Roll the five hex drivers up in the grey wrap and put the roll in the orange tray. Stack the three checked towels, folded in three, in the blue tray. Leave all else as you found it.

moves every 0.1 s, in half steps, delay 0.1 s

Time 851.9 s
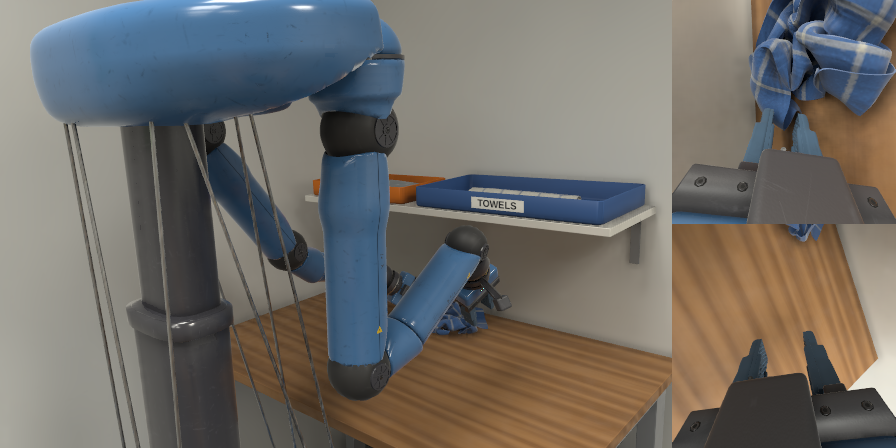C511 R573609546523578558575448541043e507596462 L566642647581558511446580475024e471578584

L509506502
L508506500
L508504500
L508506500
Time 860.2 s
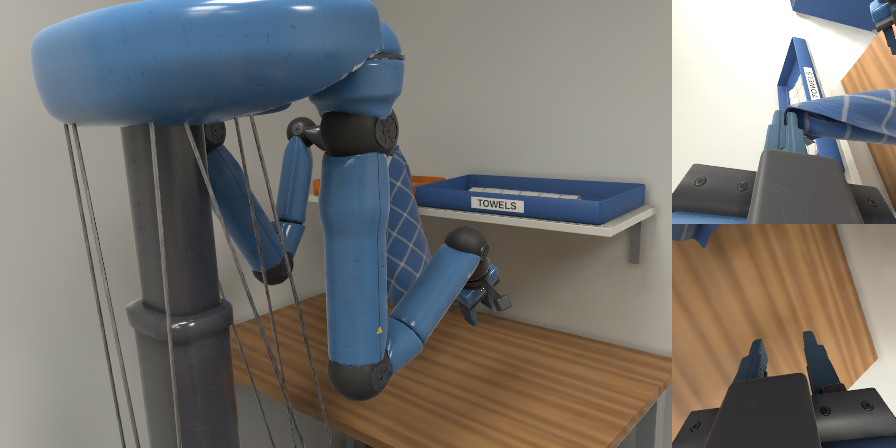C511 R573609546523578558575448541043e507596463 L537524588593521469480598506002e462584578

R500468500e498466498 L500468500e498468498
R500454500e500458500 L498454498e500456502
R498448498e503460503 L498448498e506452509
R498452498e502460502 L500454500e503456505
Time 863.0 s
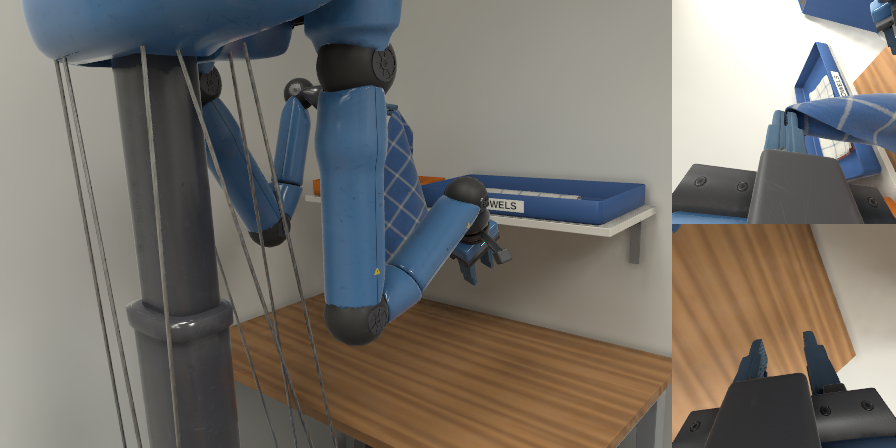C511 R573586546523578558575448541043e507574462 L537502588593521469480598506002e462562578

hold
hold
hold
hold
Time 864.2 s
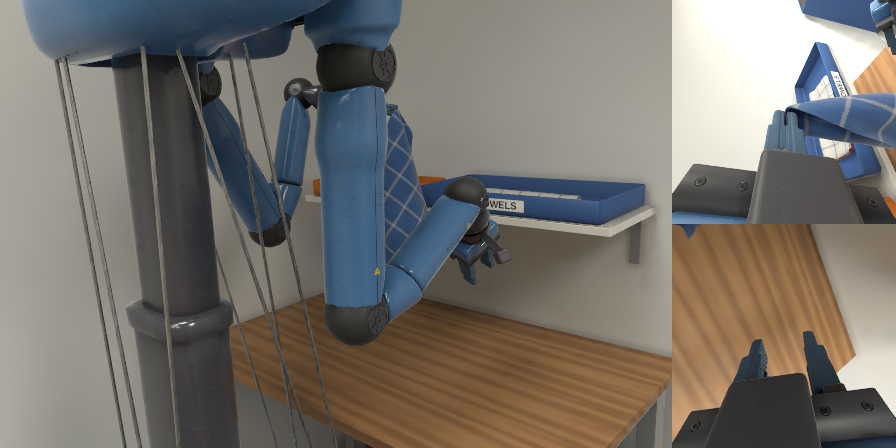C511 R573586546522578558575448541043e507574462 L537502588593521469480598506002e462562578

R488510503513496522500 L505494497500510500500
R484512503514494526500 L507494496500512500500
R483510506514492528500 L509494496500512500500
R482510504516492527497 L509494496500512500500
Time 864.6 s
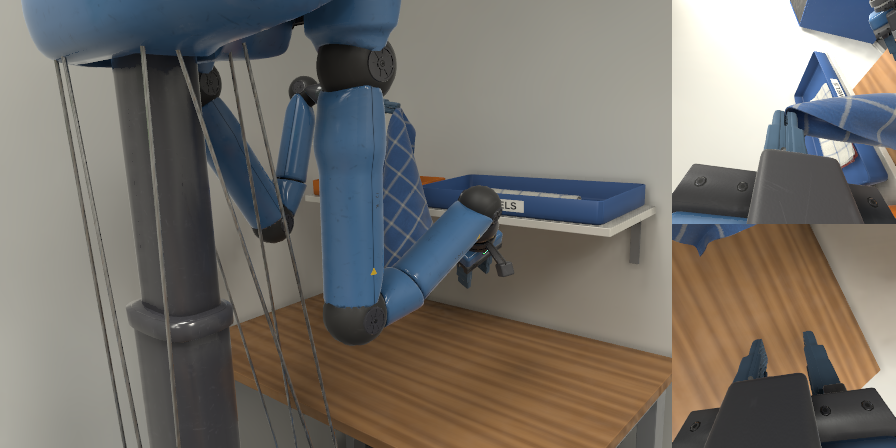C511 R570589547507575566582458539043e507574463 L539501587590521461481598508002e464560581

R482510504516494527500 L507494496500514500500
R482510504514494528496 L507494496500514498500
R482510504514494528500 L507494496500512498500
R482510502516494527500 L507494496500512500500
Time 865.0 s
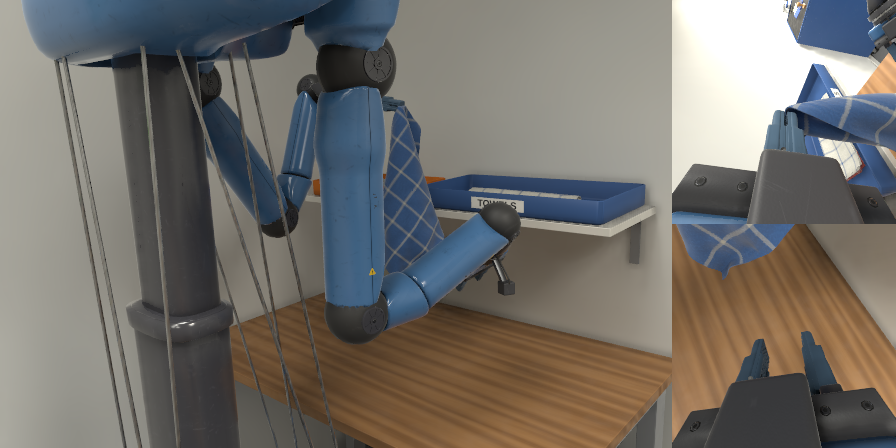C511 R566591548488566575587471539039e507574464 L541500586586520452482598510002e466558583

R482508502516494527500 L507494496500514500500
R484508501514492528500 L507494496502514500500
R484508503514492528500 L507496496500512500500
R484506503516494527497 L507494496500512500500
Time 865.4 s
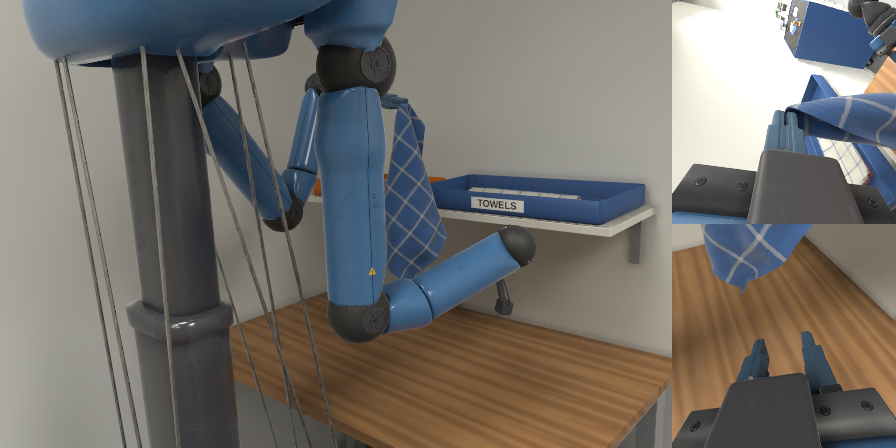C511 R563593549472552581590485541039e508574465 L542499585580521444483598512002e469555586

R484506501517494529500 L507494496500512500500
R486508501516494527496 L507494496500514500500
R486508501514494528500 L507494496500514500500
R484506501514494528500 L505494497500512500500
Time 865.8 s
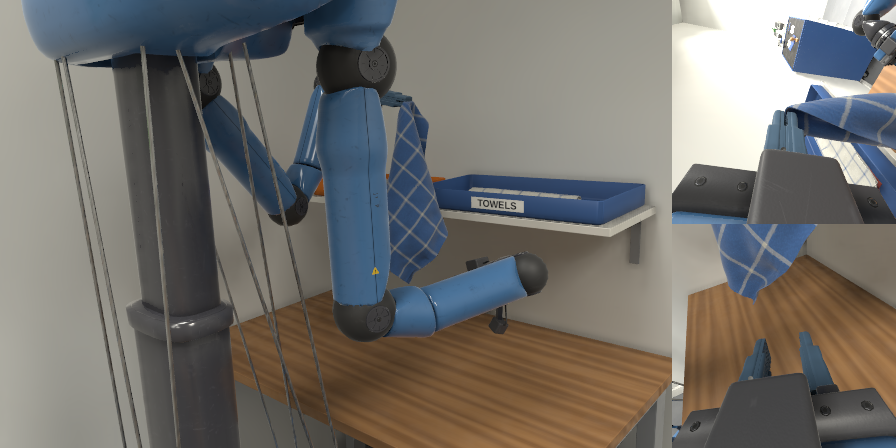C511 R559595549457531585589501545035e511574467 L544497584573521435484598514002e473552588

R486506501516494527500 L506494499500512500500
R486508501516492527500 L507494496500514500500
R486506501514492528500 L507494496502512500500
R486506501514494528497 L507494496502512500500
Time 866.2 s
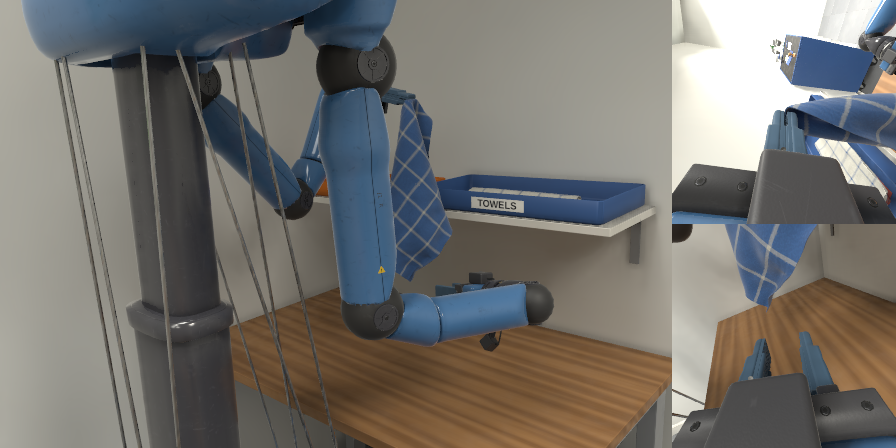C511 R556596550449513585586513550035e514574468 L546496584567521429485598515002e475549590

R485506499516494527500 L507494496500514500500
R487506499516494527496 L505494497500514498500
R487506499514494528500 L506494499500512500500
R488506501514494526500 L505494497500512500500
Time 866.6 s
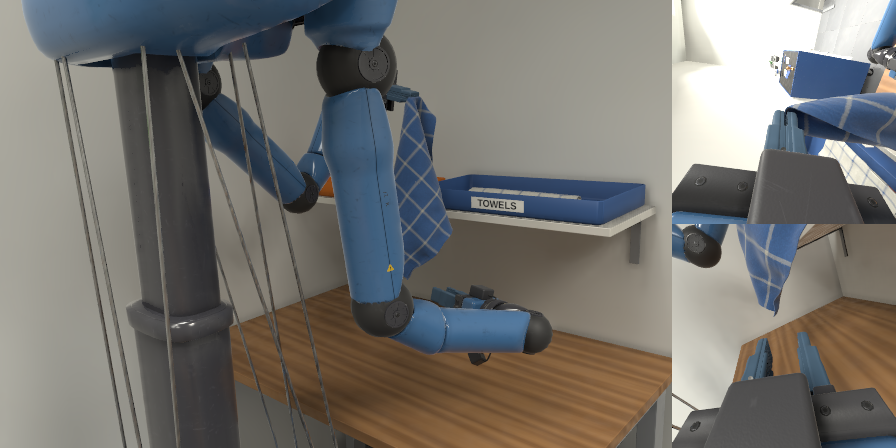C511 R553598550445491583579524556031e517574470 L547495583560521423488598517002e478546591

R492504500513494520500 L505496497500510500500
R494504499509496514500 L504498499500506500500
R496502499504498509500 L502498500500504500500
hold
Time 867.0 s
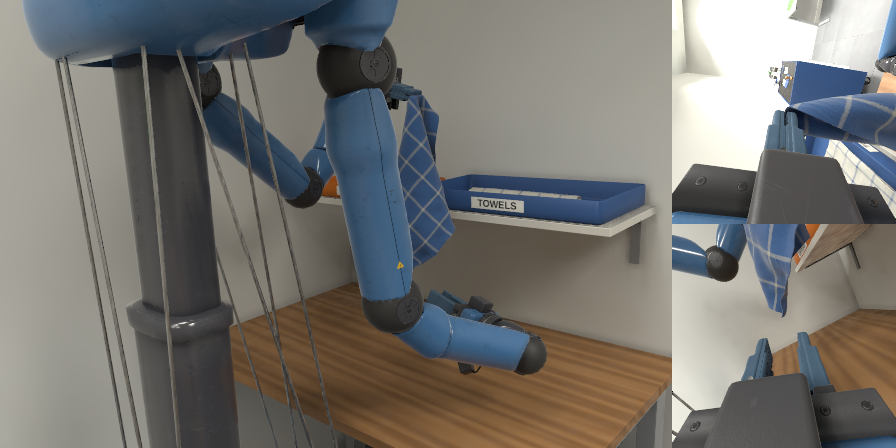C511 R551599550444476579573530561031e522573472 L548495583555521419488598517002e481543593

L498498498
hold
hold
hold
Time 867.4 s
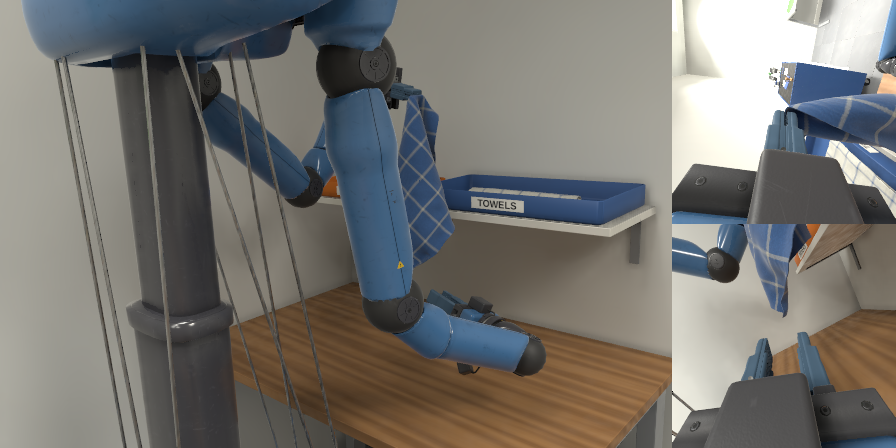C511 R551599550444476579573530561031e522573472 L548494583554521419488598517002e481543593

hold
hold
hold
hold
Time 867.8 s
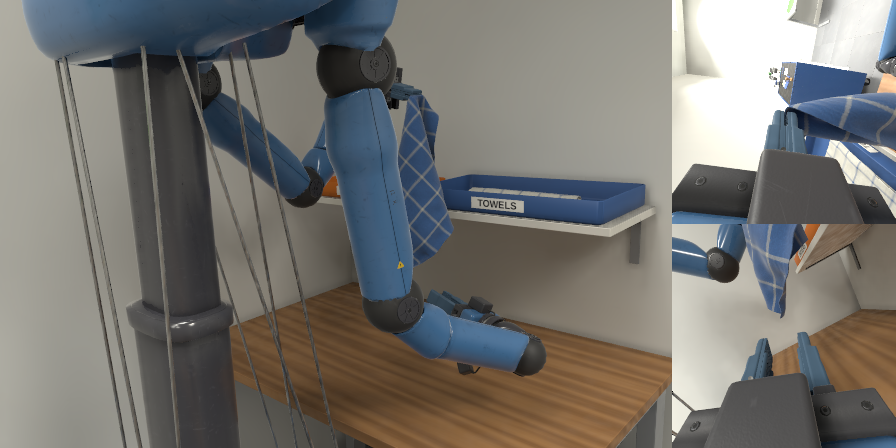C511 R551599550444476579573530561031e522573472 L548494583554521419488598517002e481543593

hold
hold
hold
hold
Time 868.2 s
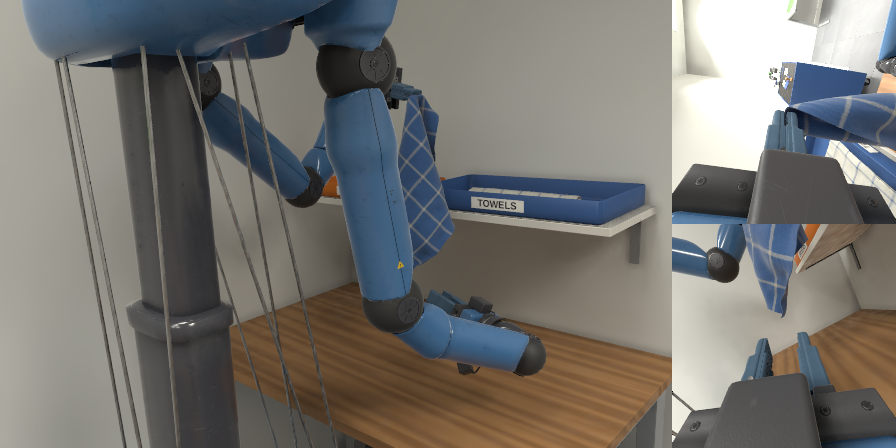C511 R551599550444476579573530561031e522573472 L548494583554521419488598517002e481543593

hold
hold
hold
R492494512
R483488526500500500497
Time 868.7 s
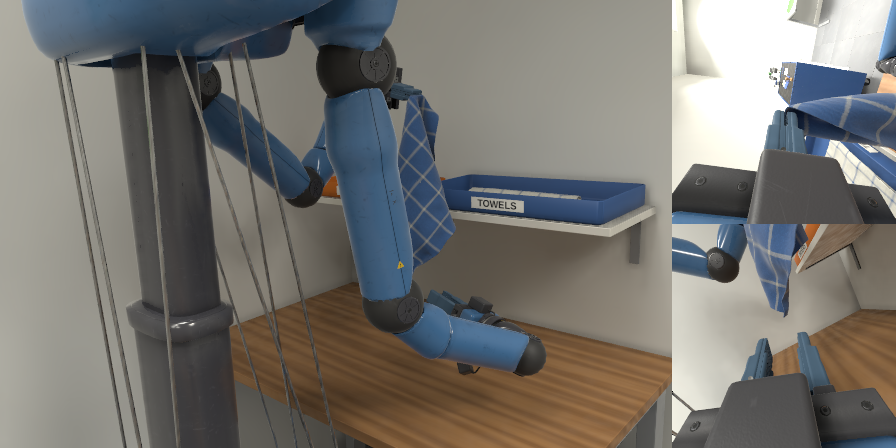C511 R551599550444476579573530561031e522573472 L548494583554521419488598517002e481543593

R478482538
R475480544
R473482545
R474484541
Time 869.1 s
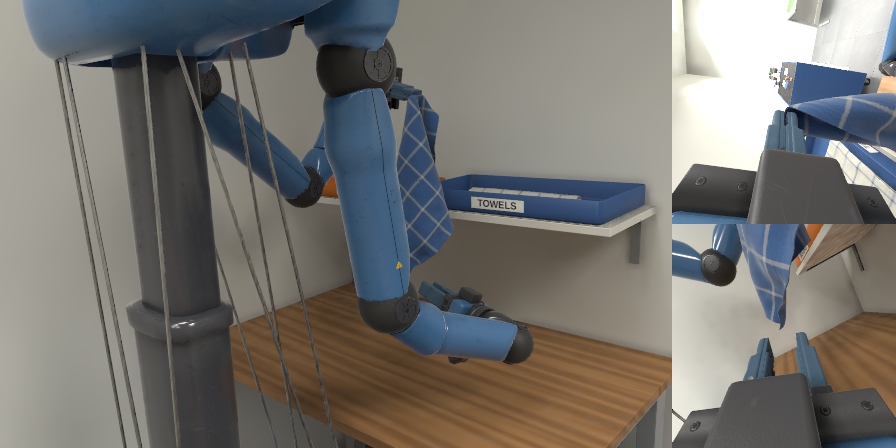C511 R547595558444476579573530561028e520574472 L548494583554521419488598517002e481543593

R475486534
R476488532
R480490529
R481492525
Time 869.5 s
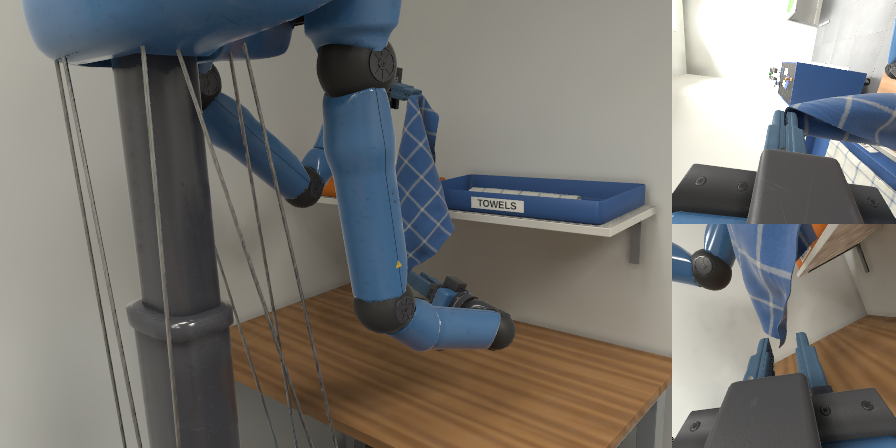C511 R541592567444476579573531561028e518574473 L548494583554521419488598517002e481543593

R486494519
R490496512
R495498505
hold
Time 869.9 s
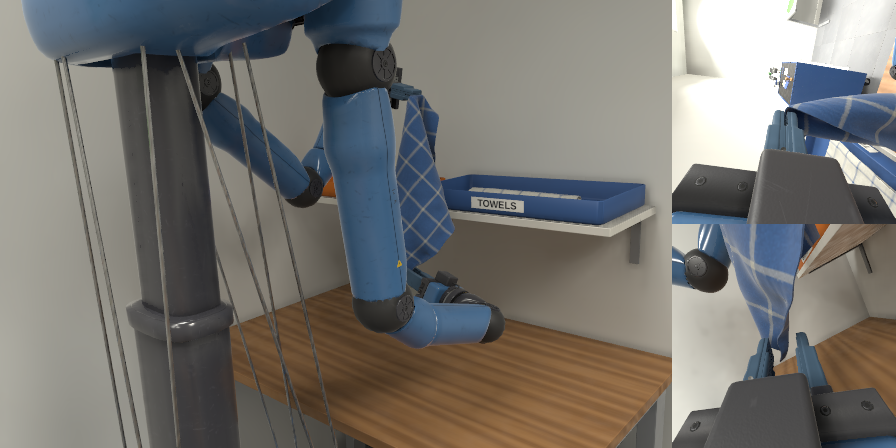C511 R538591571444476579573530561028e518574473 L548494583554521419488598517002e481543593

hold
hold
R500498500500500500472
hold
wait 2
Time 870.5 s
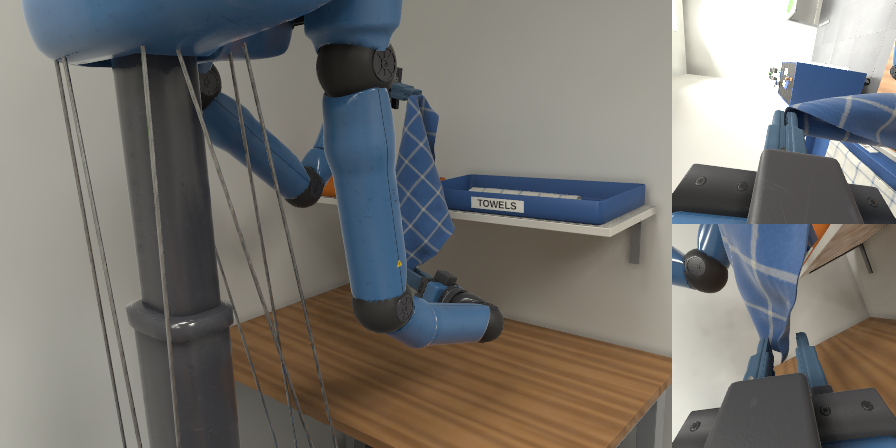C511 R538591571444476579573531561026e518574473 L548494583554521419488598517002e481543593

hold
hold
hold
hold
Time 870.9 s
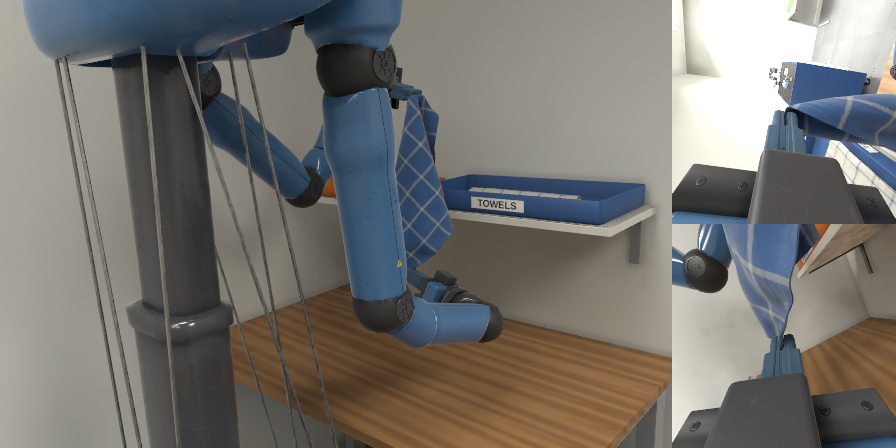C511 R538591571444476579573531561002e518574473 L548494583554521419488598517002e481543593

hold
hold
hold
hold
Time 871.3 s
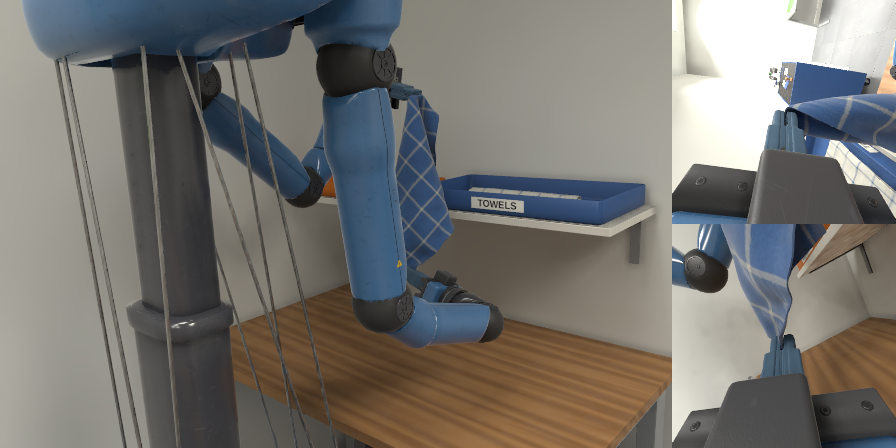C511 R538591571444476579573530561002e518574473 L548494583554521419488598517002e481543593

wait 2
R502498498500500498500 L498500500
R510492492503502493500 L486504509500496500500
R523482483507504486500 L470510521500492500500
R533470474510508479500 L454514533500490498500
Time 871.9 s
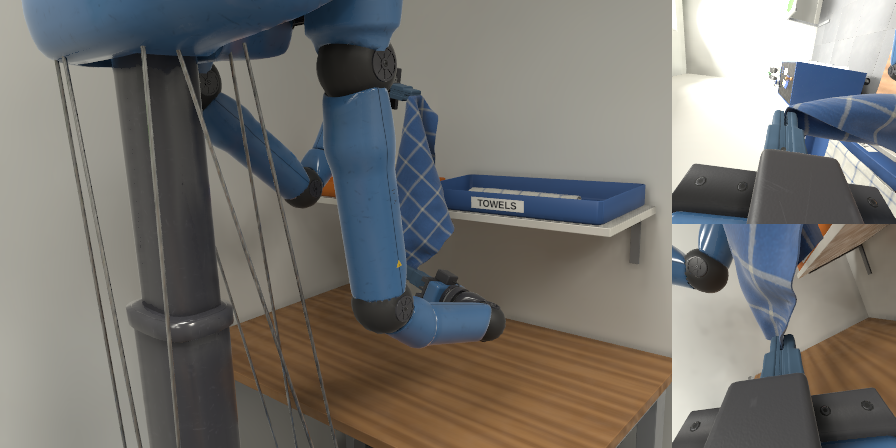C511 R540590569444477580575527561002e518574472 L546495584556521420488598517002e478545593

R541462471511510475500 L443518539500488498500
R541458471513510475500 L441522538500488500500
R539456473515510474500 L445524537500488500500
R536456476514512472500 L450524533500486500500
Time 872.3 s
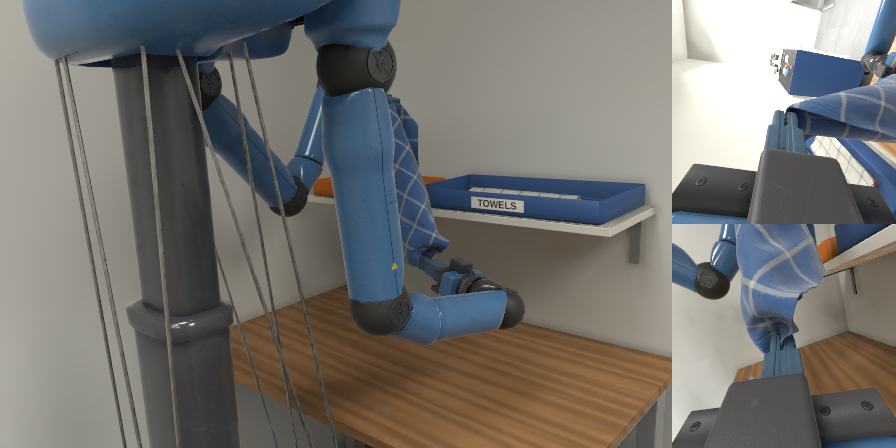C511 R549581563446480582583507556002e517574470 L534500593563520425487598516002e468550594

R533454481512512473500 L455526528500486500500
R527452484512510473500 L459528525500488500500
R522450489510510473500 L460528523500490498500
R521448491508510472500 L462530523498490498500
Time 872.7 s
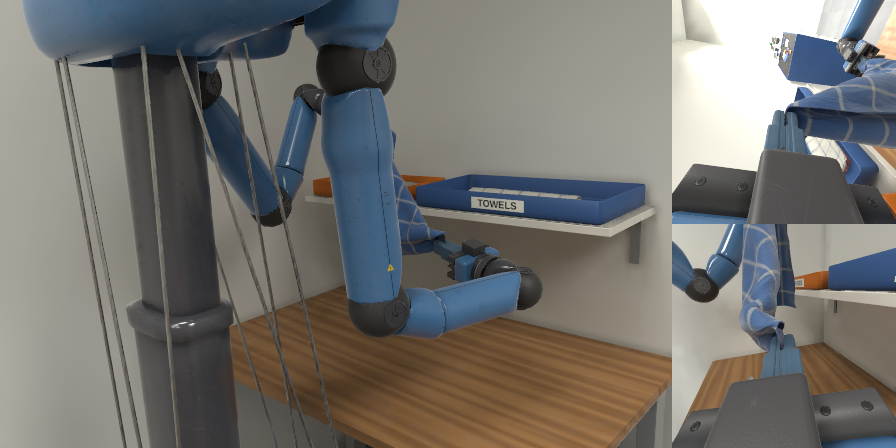C511 R555572559449484584586486550002e516574469 L525505599570520432485598514002e461554593

R520448489508508470500 L464532522495488497500
R521446491508508470500 L464534520495488497500
R521442491508510472500 L465534520495490497500
R517442492508510472500 L467536519497490497500
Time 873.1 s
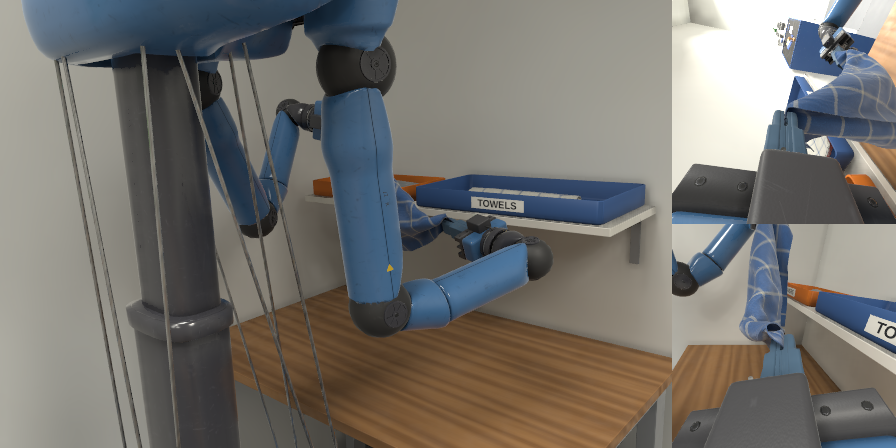C511 R559561557452490587583464542002e517574470 L517512604576517438486599510002e452559588

R515442495508508472500 L469538517498490498500
R516442497508508472500 L474538512496490499500
R514440497508510470500 L477538509495488497500
R512440499508510470500 L483540506497488497500
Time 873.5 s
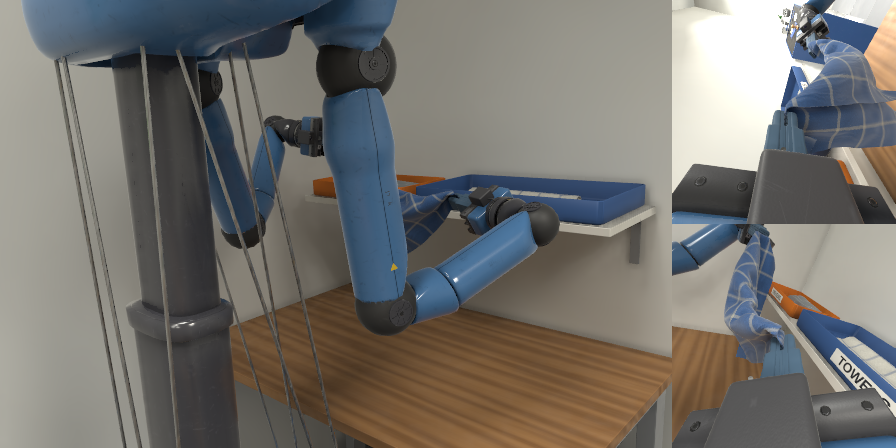C511 R563548556456496590576444534002e520574471 L510521608581514443488599506002e446564582

R509440502508508472500 L486540503497490497500
R505442505506508470500 L491542498493490497500
R502442510503508469500 L495544495491490496500
R500438516501506469500 L497544495491492496500
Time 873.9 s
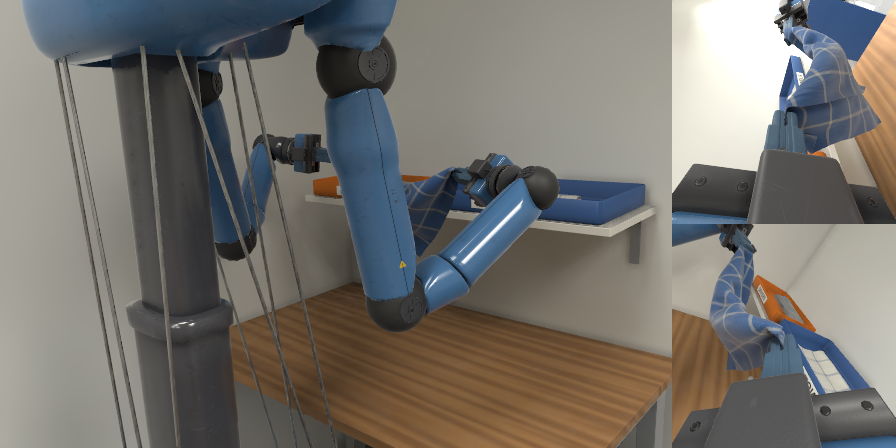C511 R565535556462501593562426526002e524573473 L507530609586510450490599501002e442568573

R494438520501506469500 L497546495491492496500
R489440525501506469500 L497548495491492496500
R486440528499506469500 L496550493491492496500
R482440531499506469500 L496550493493492495500
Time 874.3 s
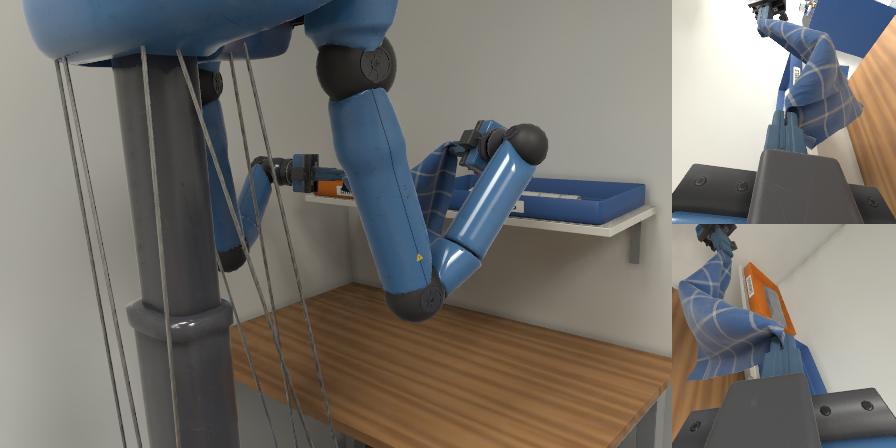C511 R564521561468509594544413523002e532571478 L506540608590503456493600493002e439572562

R480442531501508469500 L498548492491490496500
R478446531500508471500 L498548492489492496500
R476450532498508474500 L500548490489492494500
R473454537496508474500 L501548487489492494500
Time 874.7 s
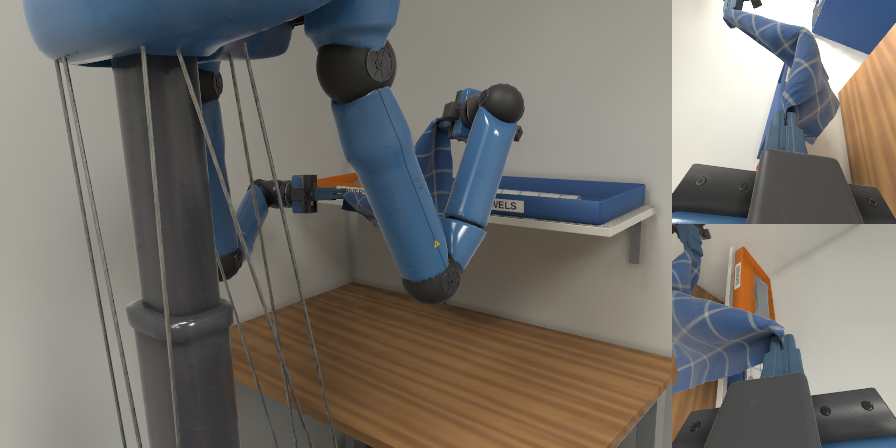C511 R559507569478518596522405522002e542566490 L506553606592496462498599485002e436574550

R468456542495508477500 L503548487489492494500
R461458547495510477500 L505548485489492494500
R459462548495510477500 L507546484487492497500
R463470539496508482500 L505536487489494496500
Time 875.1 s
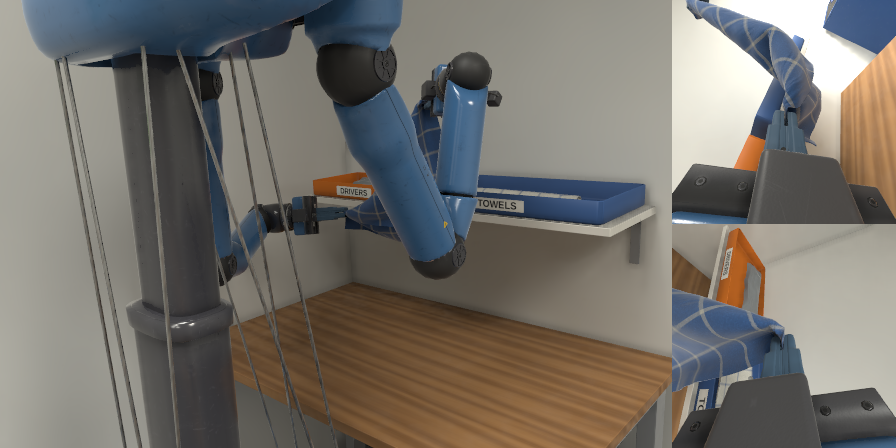C511 R553499577487524596507403525002e544560502 L507563603594490468503597477002e435574544

R472478529497506488500 L504526489493496497500
R487488515 L503514493
R498498502500500498500 L501504496498498500500
R502500498
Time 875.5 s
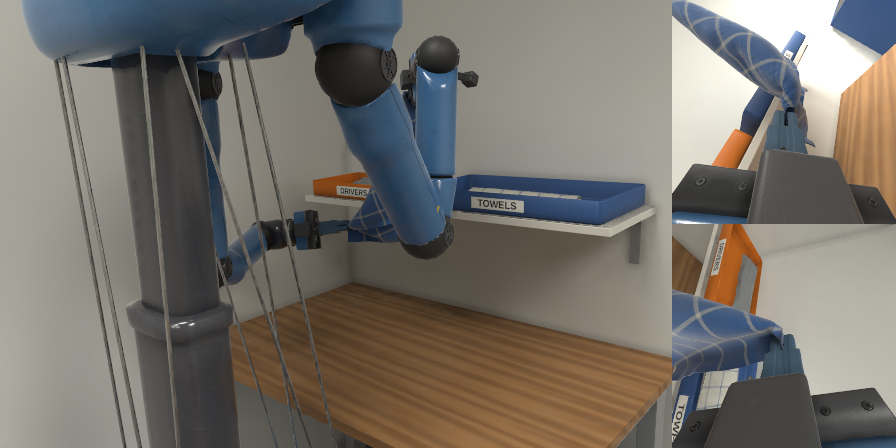C511 R547494584494527596499404527002e541556513 L508569601595486472505596472002e434574539

hold
hold
hold
hold
